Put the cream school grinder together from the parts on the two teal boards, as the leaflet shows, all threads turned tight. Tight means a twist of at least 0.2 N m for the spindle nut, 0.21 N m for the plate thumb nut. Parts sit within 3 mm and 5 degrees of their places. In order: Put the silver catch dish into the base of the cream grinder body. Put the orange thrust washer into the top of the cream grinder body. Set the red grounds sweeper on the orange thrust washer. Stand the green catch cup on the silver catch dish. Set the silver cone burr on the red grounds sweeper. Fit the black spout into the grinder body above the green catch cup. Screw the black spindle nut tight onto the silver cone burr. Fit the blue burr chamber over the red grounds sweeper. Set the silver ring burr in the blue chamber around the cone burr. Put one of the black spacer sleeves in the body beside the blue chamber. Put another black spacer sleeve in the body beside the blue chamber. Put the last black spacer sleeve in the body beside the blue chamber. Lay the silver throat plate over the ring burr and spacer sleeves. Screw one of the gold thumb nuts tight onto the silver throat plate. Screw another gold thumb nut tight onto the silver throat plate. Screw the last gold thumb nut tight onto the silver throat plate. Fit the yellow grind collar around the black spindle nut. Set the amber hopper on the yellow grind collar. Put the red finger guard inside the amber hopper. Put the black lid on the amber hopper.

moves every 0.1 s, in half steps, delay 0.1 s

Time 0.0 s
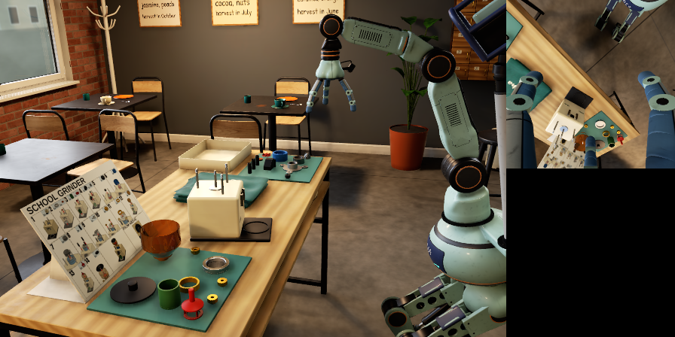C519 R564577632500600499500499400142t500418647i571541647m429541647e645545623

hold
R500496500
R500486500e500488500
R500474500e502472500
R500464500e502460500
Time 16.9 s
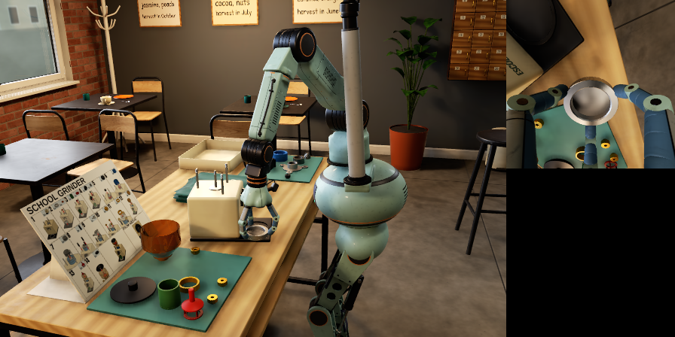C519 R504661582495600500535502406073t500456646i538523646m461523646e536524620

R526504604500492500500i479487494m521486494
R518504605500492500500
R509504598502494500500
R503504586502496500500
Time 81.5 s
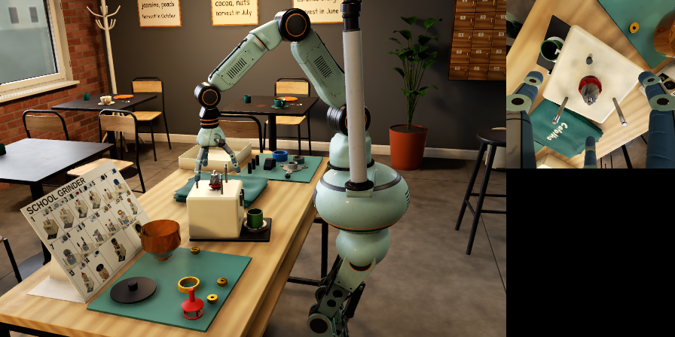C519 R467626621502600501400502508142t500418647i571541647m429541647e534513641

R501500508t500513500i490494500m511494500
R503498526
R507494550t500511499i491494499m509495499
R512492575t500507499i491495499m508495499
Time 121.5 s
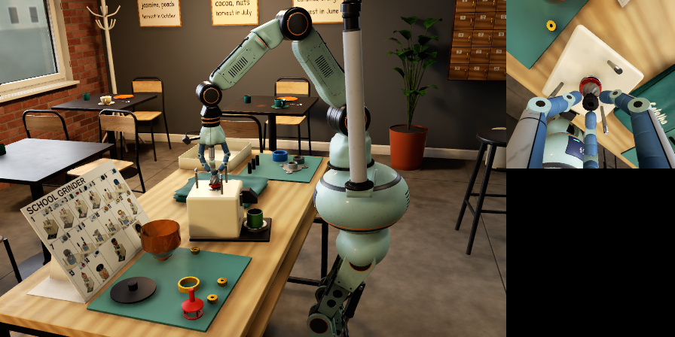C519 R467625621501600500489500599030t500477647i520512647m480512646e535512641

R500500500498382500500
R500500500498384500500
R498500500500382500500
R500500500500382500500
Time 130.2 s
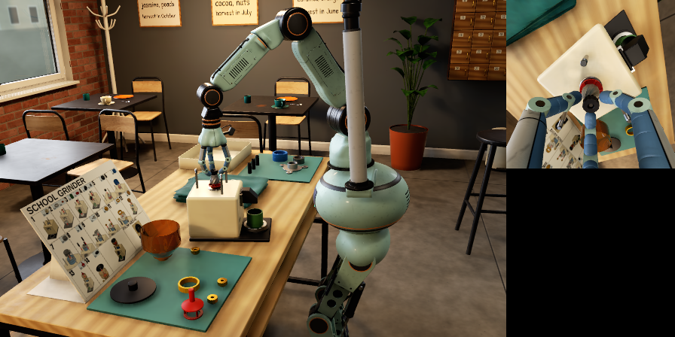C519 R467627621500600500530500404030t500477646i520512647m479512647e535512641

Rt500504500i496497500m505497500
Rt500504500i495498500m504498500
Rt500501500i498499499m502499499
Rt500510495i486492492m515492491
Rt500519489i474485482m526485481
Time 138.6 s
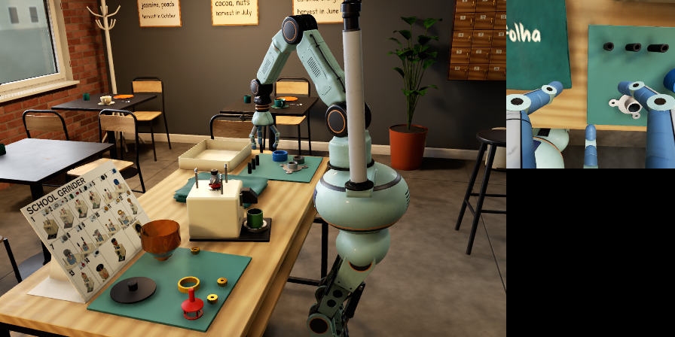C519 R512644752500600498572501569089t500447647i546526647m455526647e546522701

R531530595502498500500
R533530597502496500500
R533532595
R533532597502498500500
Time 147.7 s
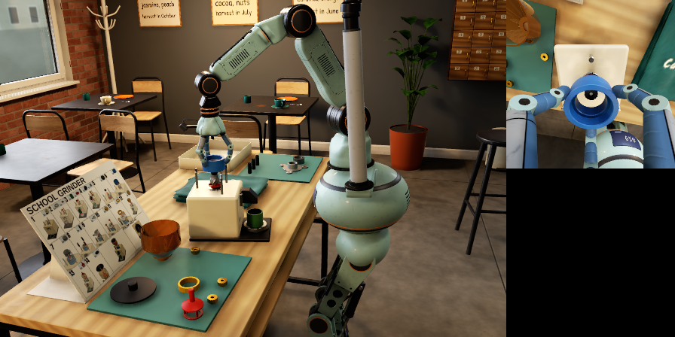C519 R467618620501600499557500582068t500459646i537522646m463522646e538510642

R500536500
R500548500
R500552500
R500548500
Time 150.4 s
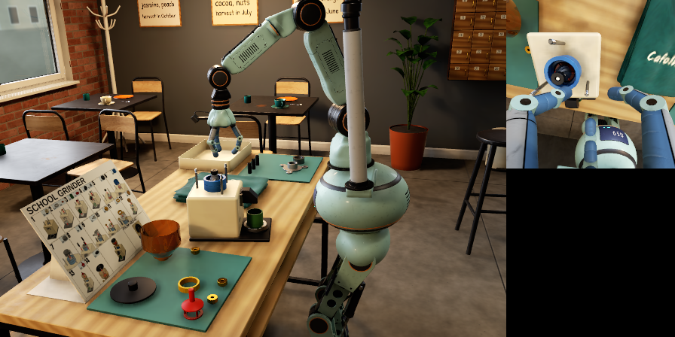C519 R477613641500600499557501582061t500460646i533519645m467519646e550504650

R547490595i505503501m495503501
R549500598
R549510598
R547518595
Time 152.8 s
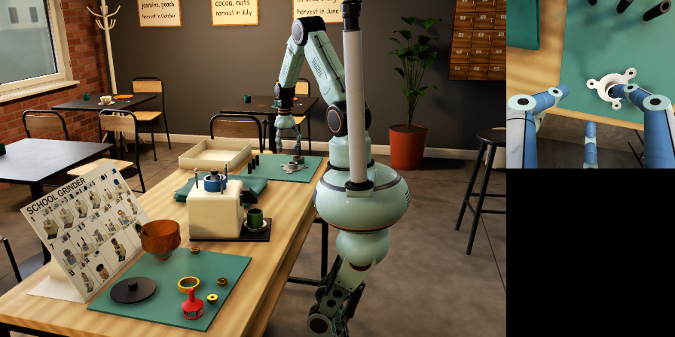C519 R537650761500600498557501582071t500457646i538522646m462522646e555521705

R546540593
R544540591
R542538589
R541536583
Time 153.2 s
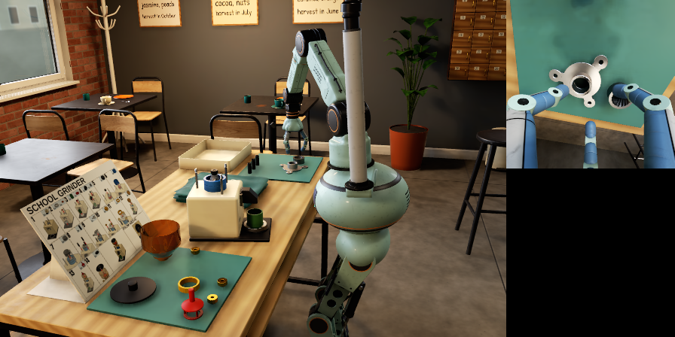C519 R547659781500600498557501582071t500457646i538522646m462522646e559533719

R535530570
R525520549
R514512528
hold
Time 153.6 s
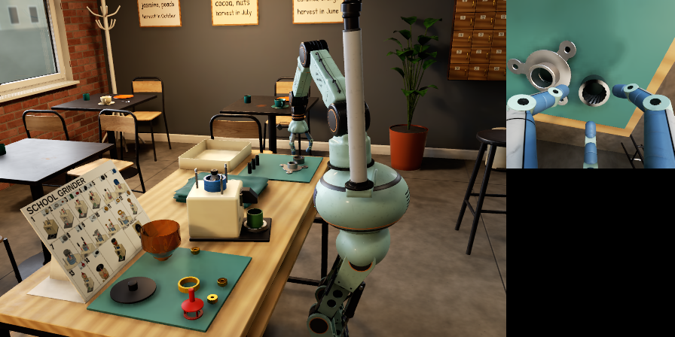C519 R554664794500600499557501582071t500457646i538522646m462522646e563544729

hold
hold
R500508500
R500520500
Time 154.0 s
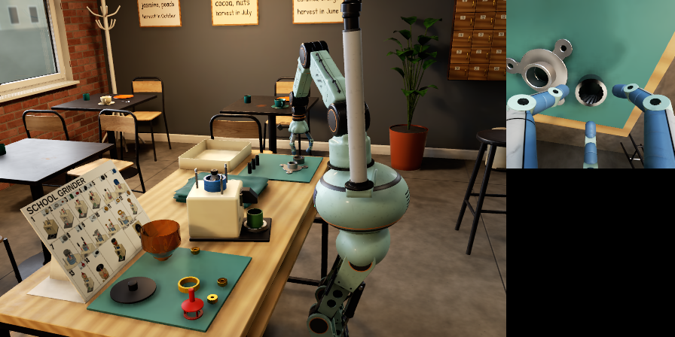C519 R554665795500600499557500582071t500457646i538522646m462522646e564545729

R500530500
R500532500
R500528500
R500520500
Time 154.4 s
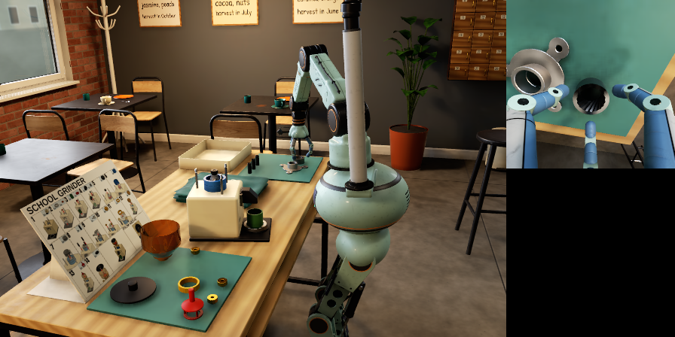C519 R554672795500600499557500582071t500457646i538522646m462522646e563549732

R500510500
hold
R500500500
Rt500506500i495497500m505497500
Rt500512500i490494500m510494500
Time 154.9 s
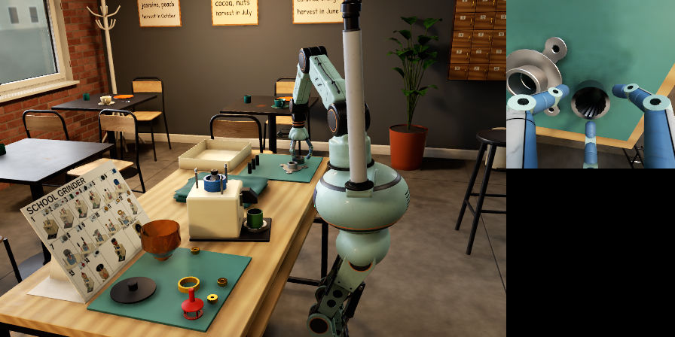C519 R554673795500600499557500582070t500457646i537521646m463521647e563550732

Rt500512500i490494500m510494500
Rt500511500i490494500m510494500
Rt500504498i495497498m506497498
Rt500514495i482490493m518489493
Rt500524490i471483485m530482484
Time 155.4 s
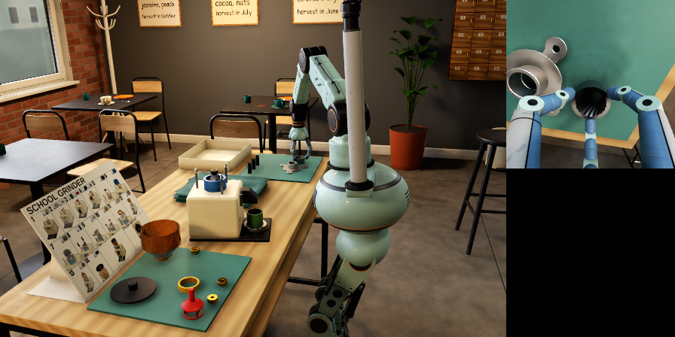C519 R554673795500600499557500582053t500466647i530517647m470518647e563550732

Rt500526489i468482483m532481482
hold
hold
R500484500
R498466498
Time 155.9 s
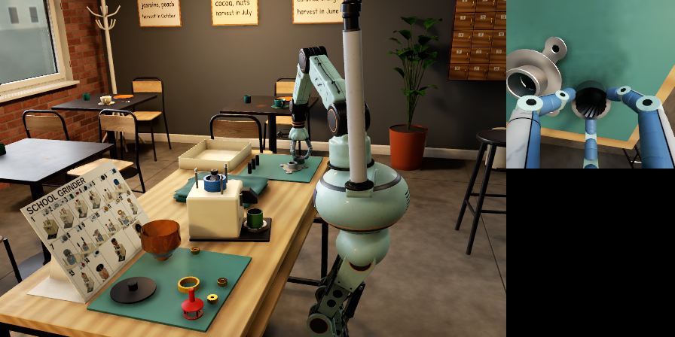C519 R554673795500600499557500582050t500467646i529517646m471517646e563550732

R494444487
R486428474
R476424453
R467428434
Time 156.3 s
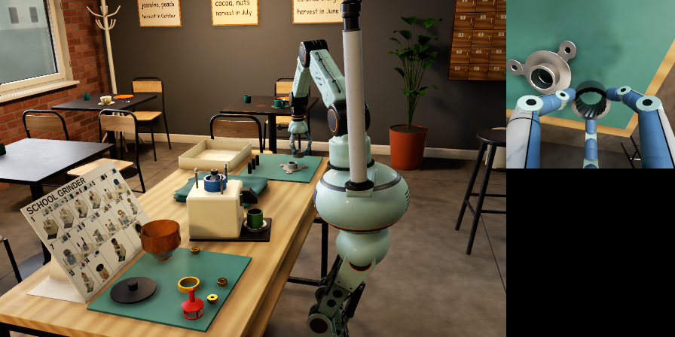C519 R552660791500600500557500582050t500467646i529517646m471517646e562538724

R462438422
R459444419
R457450415m530480483
R456454411
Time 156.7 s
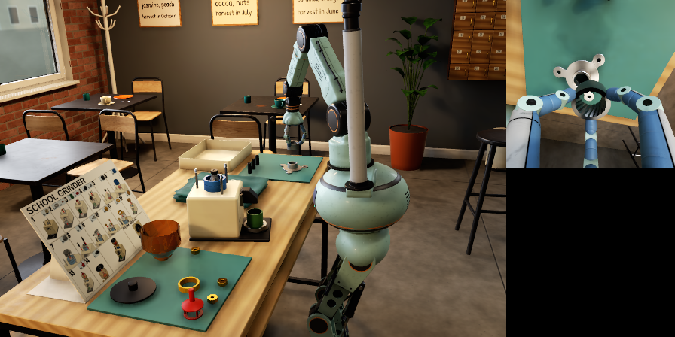C519 R544649776500600500557500582050t500467646i529517646m471517646e559527713

R456458409
R456462411
R454464409
R454464409
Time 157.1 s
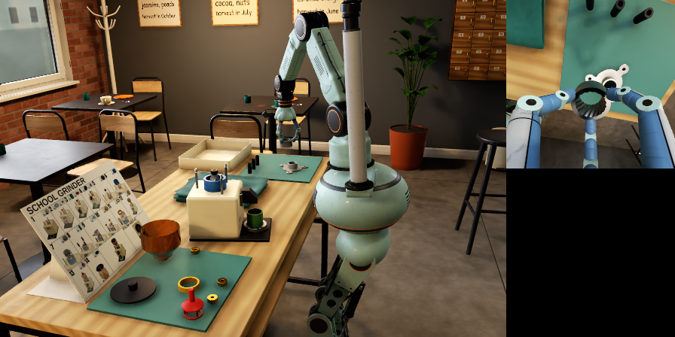C519 R533638754501600500557500582050t500467646i529517646m471517646e557513694

R456462411
R456462409
R454462409
R454464411
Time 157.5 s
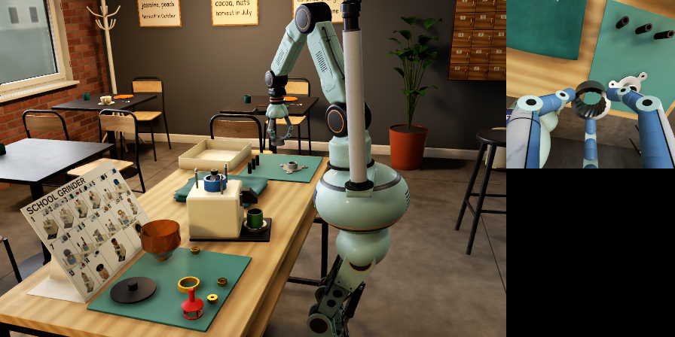C519 R524630734501600500557500582050t500467646i529517646m470517646e557506679

R454464411
R454462409
R456464411
R454464409
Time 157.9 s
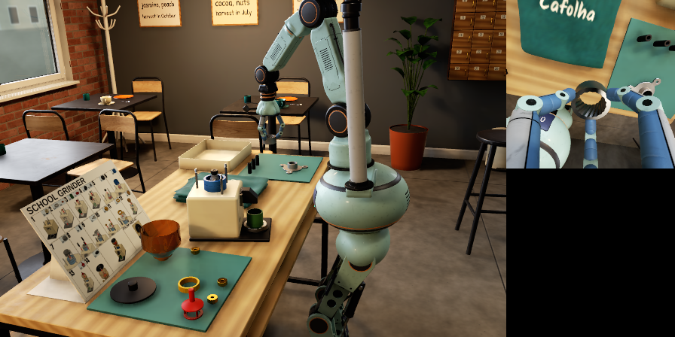C519 R515624717501600500557500582050t500467646i529517646m470517646e560503669

R454462411
R454462409
R454464409
R452464409
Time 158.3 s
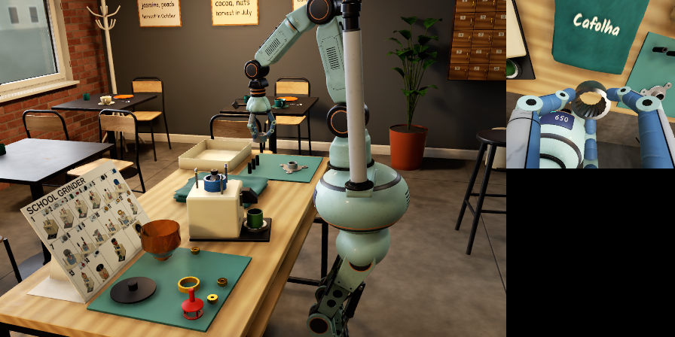C519 R504615694501600500557499582050t500467646i529517646m470517646e565500659

R452468409
R452474409
R452478408
R451484406
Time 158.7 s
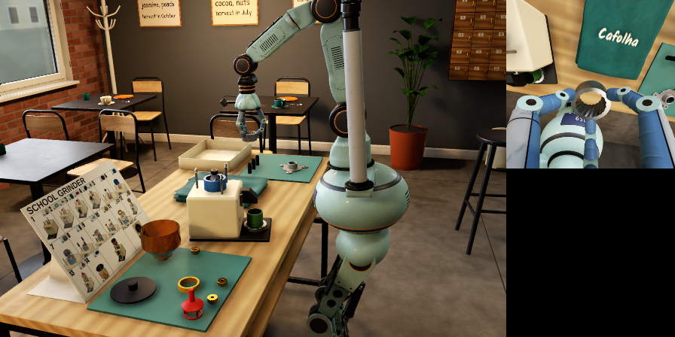C519 R494609674501600500557499582050t500467646i529517646m470517646e565500655

R449490404
R449494404i470482484m531480483
R449500404
R451506406
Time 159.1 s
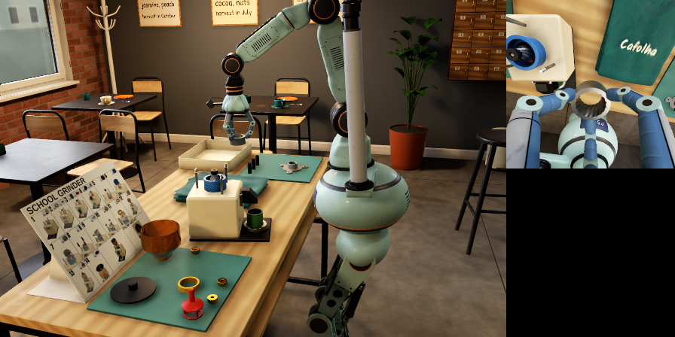C519 R483607653501600500557499582050t500467646i529517646m470517646e558502653

R451512404
R452518408
R454522411
R460522423
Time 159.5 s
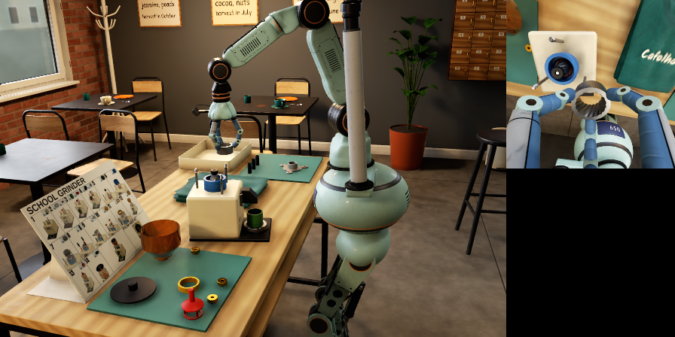C519 R473610632502600500557499582050t500467646i529517646m471517646e546506647

R470518441
R481512462
R490506483
hold
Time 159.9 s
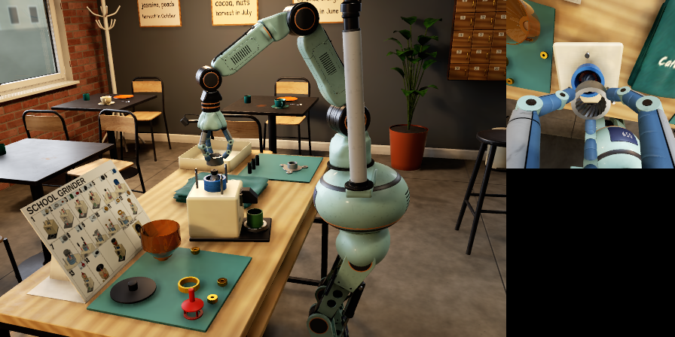C519 R468614621501600500557499582050t500467646i529517646m471517646e541509643

R500498500
R500498500
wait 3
R500500502
hold
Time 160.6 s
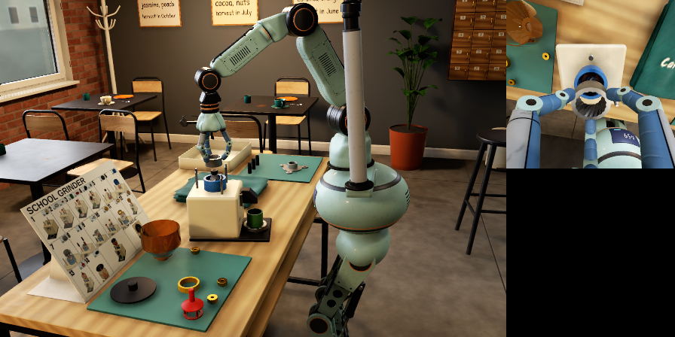C519 R467614620501600499557500582050t500467646i529517646m471517646e540509643

hold
hold
R500508498
R500520498500500498500
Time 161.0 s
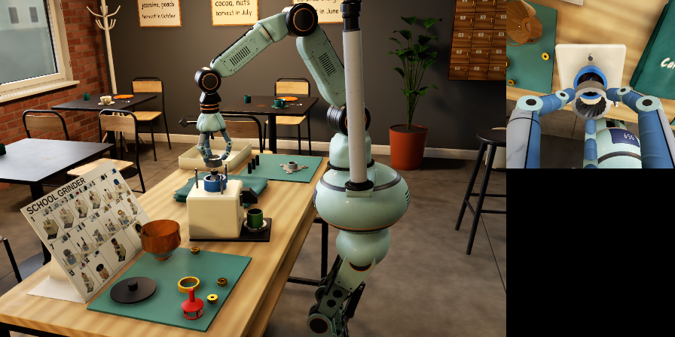C519 R467615621501600499557500582050t500467646i529517646m471517646e540509643

R500522498i471481484m530479483
R500520500
R500520500
R500524500
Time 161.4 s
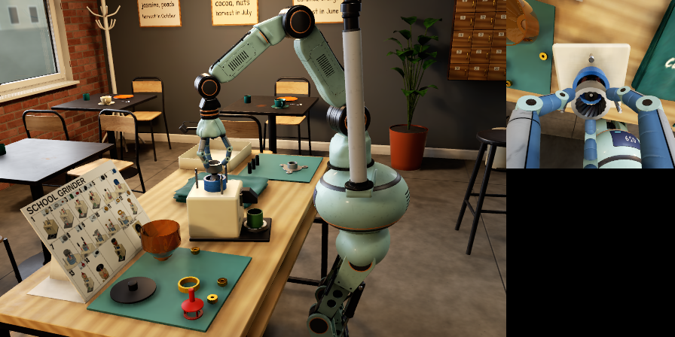C519 R467620620502600499557499582050t500467646i529516646m470517646e537511642

R500532500
R500540500
R500534500
R500522500
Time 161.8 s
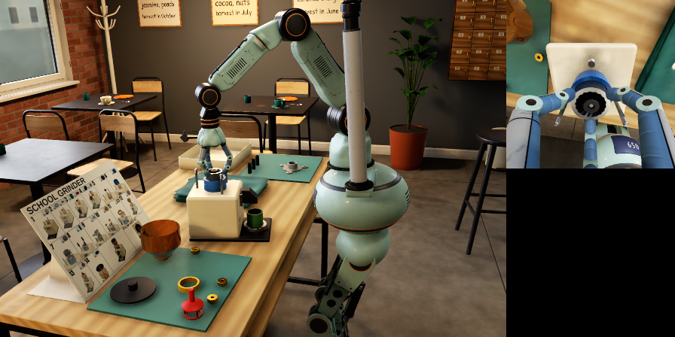C519 R467628620502600499557499582050t500467646i529516646m470517646e533513641

R502510500
hold
R500500500
hold
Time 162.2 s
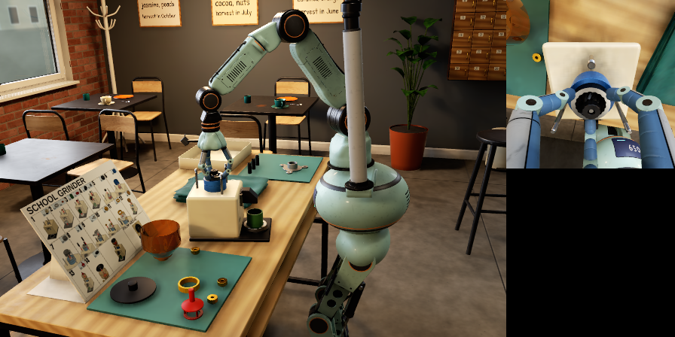C519 R467630620502600499557500582051t500466646i529516646m470517646e533514641

R500502500t500519493i477486489m524484488
Rt500507498i492495497m509494497
Rt500499500i501500500m499500500
Rt500497500i503502500m497502500
Rt500495500i504502500m496502500
Rt500493500i506504500m494504500
Rm496503500
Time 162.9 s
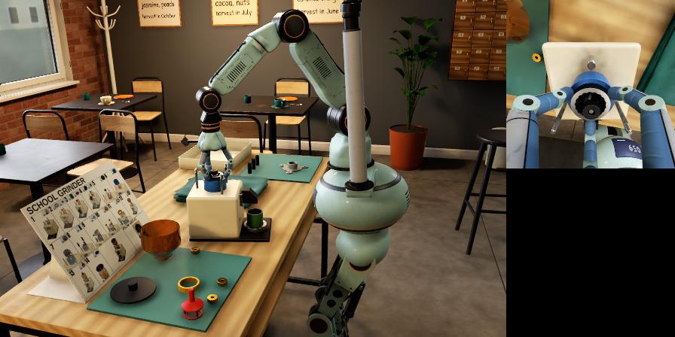C519 R467630620502600499557500582061t500461646i533519646m466519646e533514641

Ri505503501
R500496500
R500484500i501500500
R500470502t500505500i495497500m505497500
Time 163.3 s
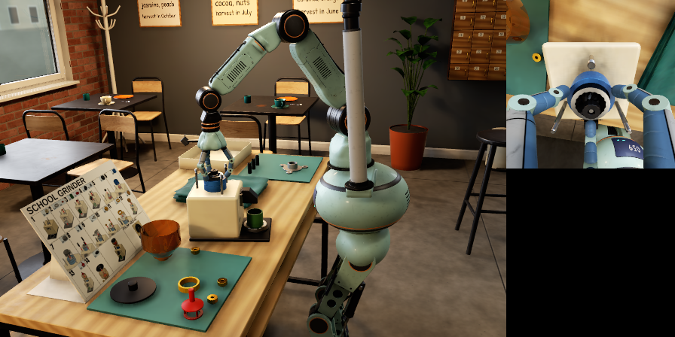C519 R467629620502600499557500582068t500458646i537521647m464521646e533513641

R501456508t500511500i490494500m510494500
R503448520t500511500i490494500m510494500
R508450549500498500500t500511500i490494500m510494500
R514458579500496500500t500501500i497498499m503499499
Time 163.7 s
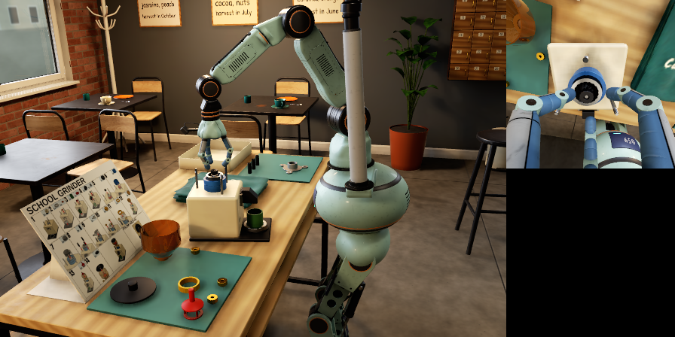C519 R468618626502600499557500582045t500469646i527515646m473515646e539509644

R518474594500494500500t500510497i487492495m513493495
R519490600500492500500t500504500i496498500m504498500
R520502604500490500500t500503501m502499501
R520512604502488500500t500500502m498501503
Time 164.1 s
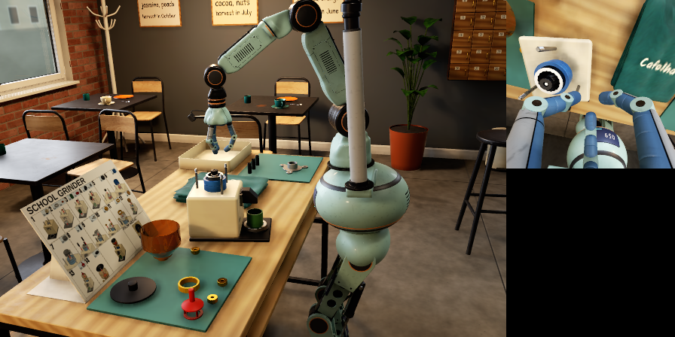C519 R472615648501600498552501586032t500475646i521512645m480512645e546506652

R519518602502488500500t500508497i490494496m510494496
R519522602502488500500t500501500i499500500m500499500
R519524600502488500500i501501501m499501501
R519528600502486500500
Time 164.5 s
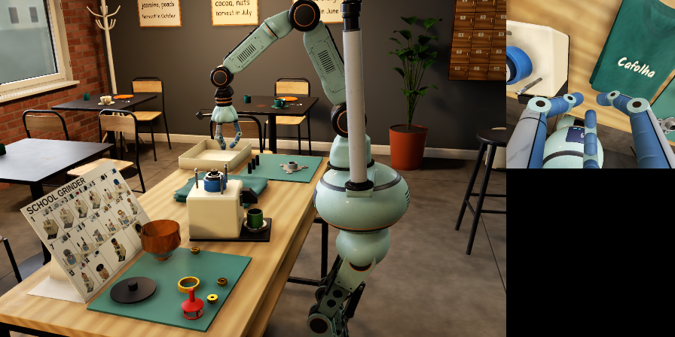C519 R477619671501600498543501590027t500477646i518511645m482510645e546506659

R517528599502486500500
R517530601502488500500
R519530600502488500500m499500500
R519532600502488500500
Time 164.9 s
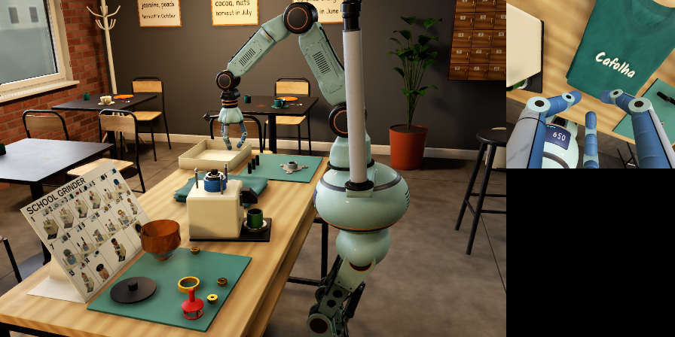C519 R481626693501600498534501594031t500476646i521512647m480512647e543509667

R519532600500488500500
R517532601500488500500
R517532601502488502500
R519532598502486502500
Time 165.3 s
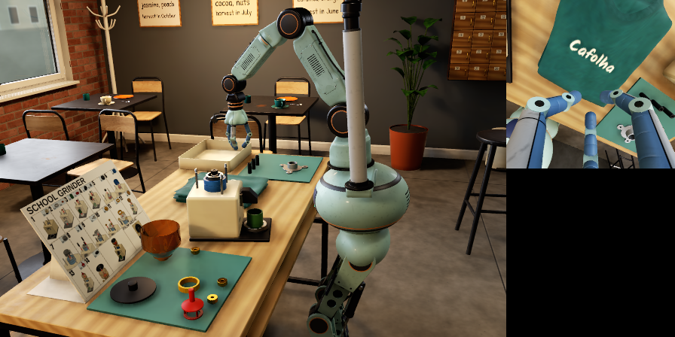C519 R485633715501600498525502597032t500476646i521512647m479512647e539514678

R519530596502486500500
R519532600502488500500
R519534598502488500500
R519538598502488500500
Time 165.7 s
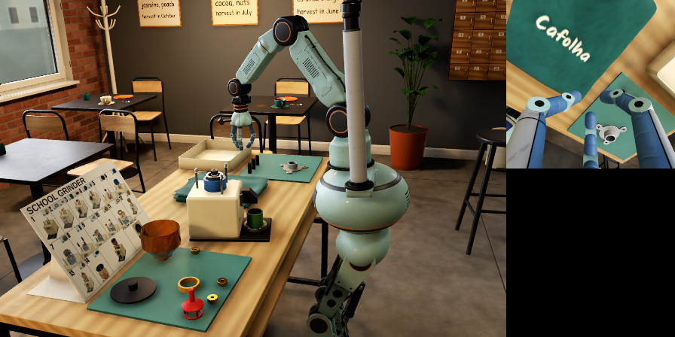C519 R489639734501600498517502599032t500476646i521512647m479512647e537519687

R519542596502490500500
R516546591502492502500
R514554579
R512560563502496500500
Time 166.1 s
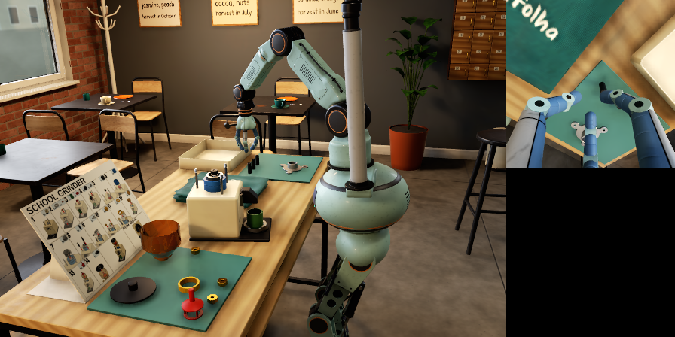C519 R493651756500600499510501600032t500476646i521512647m479512647e535532704

R507552539
R502538518
R501520504
hold
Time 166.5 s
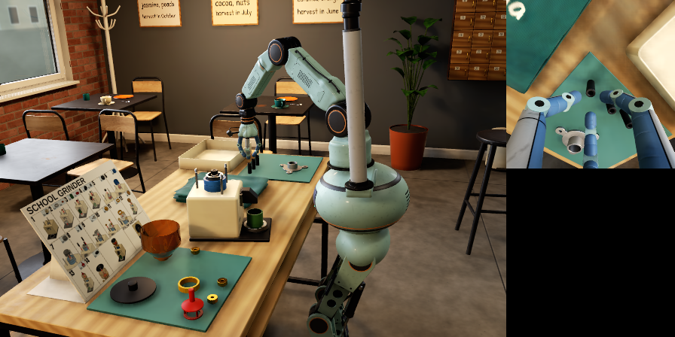C519 R494659762501600499508501600032t500476646i521512647m479512647e533539709

hold
R500500500
R500502500
R500512500
R500522500
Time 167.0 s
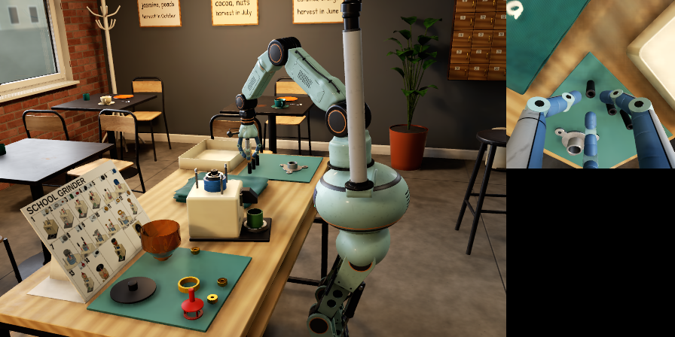C519 R494660762501600499508500600032t500476646i521512647m479512647e533540710

R500534500
R500540500
R500536500
R500524500
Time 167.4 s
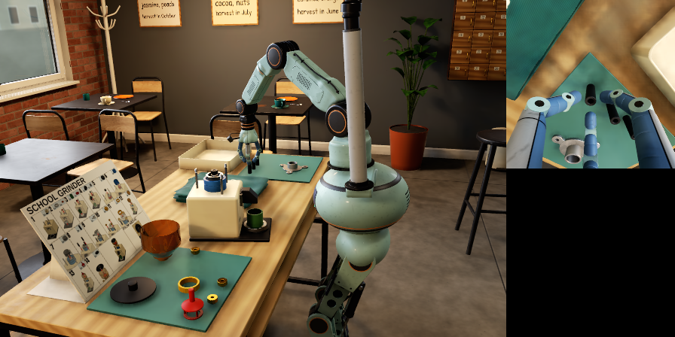C519 R494667762501600499509501600032t500476646i521512647m479512647e531543711

R500512500
hold
hold
Rt500504500i496497500m505497500
hold
